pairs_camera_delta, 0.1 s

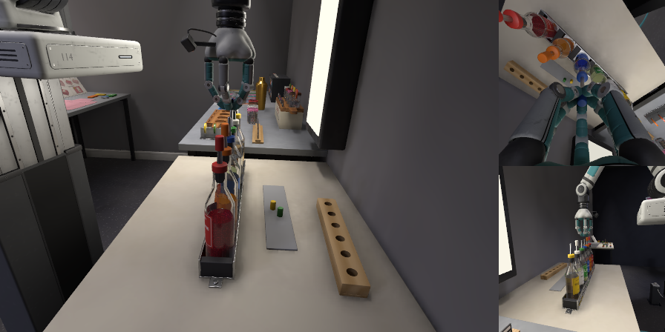R -43 -142 591, -4 92 39, 23 -38 90, 9, tips 0 -13 146, 13 -5 146, 8 10 146, -7 10 146, -12 -4 146. Base. Camera 401, 4 -92 -39

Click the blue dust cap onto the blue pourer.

position x=+0 y=+2 z=+1 rotation rx=-0.3 ry=-0.1 rz=+0.1 grip=-9 thumb thumb_x=+0 thumb_y=+9 thumb_z=-5 index index_x=-13 index_y=+3 index_z=-8 middle middle_x=-9 middle_y=-10 middle_z=-8 ring ring_x=+10 ring_y=-11 ring_z=-9 little little_x=+13 little_y=+4 little_z=-7 | base forward=+0 left=+0 turn_left=+0.0
